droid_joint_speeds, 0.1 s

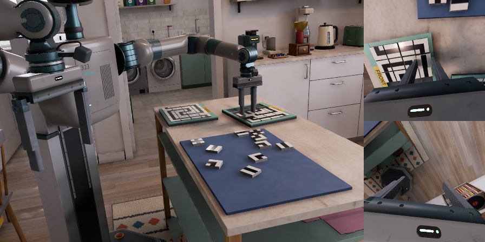R joints -7 114 17 123 -65 85 -143, 398 -450 259, 0 0 -100, 0 -100 0, 128. L joints 98 78 -107 101 -90 81 -21, 495 553 55, 0 0 -100, -69 -72 0, 47. Torso joints 658. Base. Camera 913 -889 509, -45 84 -31, 89 45 -7

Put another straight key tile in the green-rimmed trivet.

[0.00, 0.00, 0.00, 0.00, 0.00, 0.00, 0.00, 0.00, 0.00, 0.00, 0.00, 0.00, 0.00, 0.00, 0.00, 0.71, 0.000, 0.000, 0.000, 0.00]
